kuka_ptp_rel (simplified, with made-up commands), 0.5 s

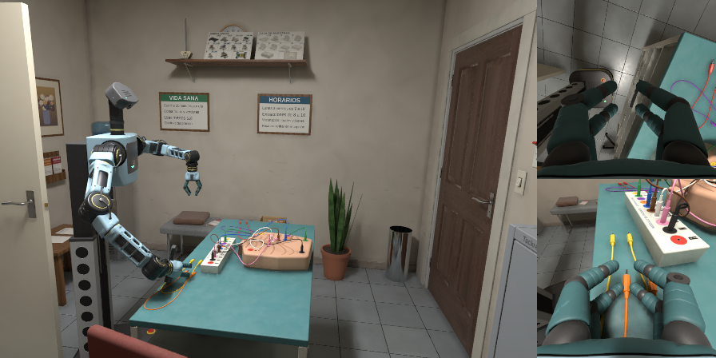R joints 0 58 -35 63 -29 62 143, 389 -336 28, 38 82 -43, 91 -42 0, 18, tips 18 -17 131, 19 17 131, -19 11 131, -19 -11 131. L joints 49 78 -60 126 73 -91 -133, 371 318 207, 0 10 -100, 100 0 0, 24, tips 19 20 131, 19 -20 131, -19 -20 131, -19 21 132. Torso joints 827. Base. Camera 560 -1737 693, 13 97 -19, 99 -12 2

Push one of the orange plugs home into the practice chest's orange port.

R: PTP_REL {A1 -4.64, A2 10.23, A3 2.89, A4 14.66, A5 4.47, A6 -8.47, A7 6.87}
R: GRIP(18.0)
L: PTP_REL {A1 -0.05, A2 0.12, A3 -0.01, A4 0.05, A5 0.01, A6 0.12, A7 -0.03}
